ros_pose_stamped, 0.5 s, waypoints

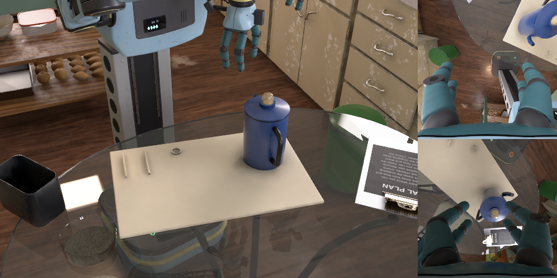R 454 7 1070, 1 0 -100, -49 87 0, 59, tips 19 -38 131, 19 37 131, -19 38 131, -19 -38 131. L 392 292 1133, 0 0 -100, 0 -100 0, 112, tips 19 66 131, 19 -66 131, -19 -66 131, -19 66 131. Camera 1269 -639 1614, -66 45 -60, 57 82 0
right_pose: {position: {x: 0.4543, y: 0.0072, z: 1.0702}, orientation: {x: -0.251, y: 0.968, z: 0.000, w: 0.006}}
right_gripper: {position: 0.0590}
right_thumb: {thumb_x: 0.0188, thumb_y: -0.0380, thumb_z: 0.1312}
right_index: {index_x: 0.0186, index_y: 0.0372, index_z: 0.1310}
right_middle: {middle_x: -0.0186, middle_y: 0.0377, middle_z: 0.1312}
right_ring: {ring_x: -0.0186, ring_y: -0.0375, ring_z: 0.1311}
left_pose: {position: {x: 0.3923, y: 0.2915, z: 1.1332}, orientation: {x: 1.000, y: 0.001, z: -0.001, w: 0.001}}
left_gripper: {position: 0.1117}
left_thumb: {thumb_x: 0.0186, thumb_y: 0.0661, thumb_z: 0.1310}
left_index: {index_x: 0.0186, index_y: -0.0661, index_z: 0.1310}
left_middle: {middle_x: -0.0186, middle_y: -0.0661, middle_z: 0.1310}
left_ring: {ring_x: -0.0186, ring_y: 0.0661, ring_z: 0.1310}

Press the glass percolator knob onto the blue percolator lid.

right_pose: {position: {x: 0.4354, y: -0.0147, z: 1.0844}, orientation: {x: -0.251, y: 0.968, z: -0.002, w: -0.001}}
right_gripper: {position: 0.0596}
right_thumb: {thumb_x: 0.0188, thumb_y: -0.0380, thumb_z: 0.1313}
right_index: {index_x: 0.0186, index_y: 0.0378, index_z: 0.1310}
right_middle: {middle_x: -0.0186, middle_y: 0.0382, middle_z: 0.1312}
right_ring: {ring_x: -0.0186, ring_y: -0.0381, ring_z: 0.1311}
left_pose: {position: {x: 0.3926, y: 0.2921, z: 1.1329}, orientation: {x: 1.000, y: 0.001, z: -0.001, w: 0.000}}
